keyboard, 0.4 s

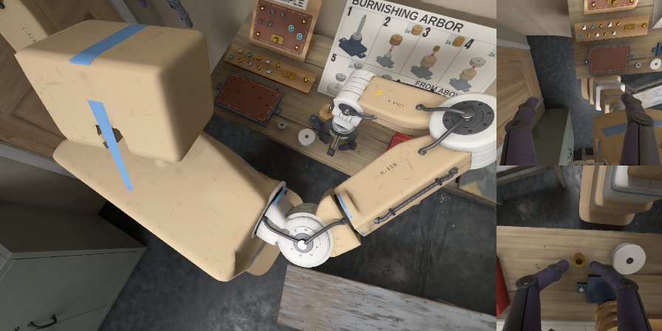R 157 811 295, 0 100 0, -88 0 48, 32, tips 0 -24 146, 0 24 147. L -278 489 545, 0 100 0, 85 0 -53, 126, tips 0 75 146, 0 -74 147. Base. Camera 848, -13 95 28, 99 14 0

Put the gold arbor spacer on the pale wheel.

R> a1 f15 x9 thumb 0 4 0 index 0 -5 0
